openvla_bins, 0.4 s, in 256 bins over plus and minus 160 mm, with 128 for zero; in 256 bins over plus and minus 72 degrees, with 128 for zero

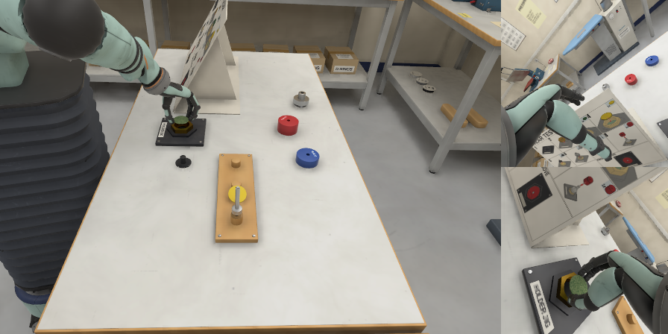R -178 -125 884, -5 77 64, 87 -29 41, 34, tips 13 16 104, 21 62 106, 5 63 106. L -141 -432 808, -5 77 64, -95 15 -26, 81, tips 13 10 103, 18 -89 104, 3 -90 105. Base. Camera 525, 5 -77 -64

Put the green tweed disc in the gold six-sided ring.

128 131 133 128 128 128 60 128 128 128 128 128 128 128 128 128 128 128 128 128 128 128 255 128 128 128 128 128 128 128 128 128 128 128 128
